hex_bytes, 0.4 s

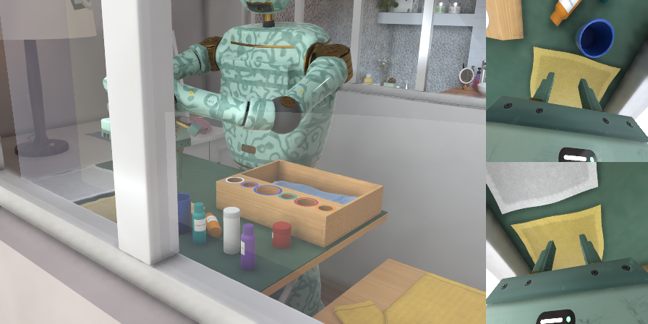R -315 405 1309, 0 100 1, 68 -1 73, 47. L -180 407 1180, 1 100 1, -69 1 -72, 47. Base. Camera 517, 0 30 95, 100 -1 0

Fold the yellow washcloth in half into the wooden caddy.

8407069477F57F38319387C690493A7ED7FB815926800800800
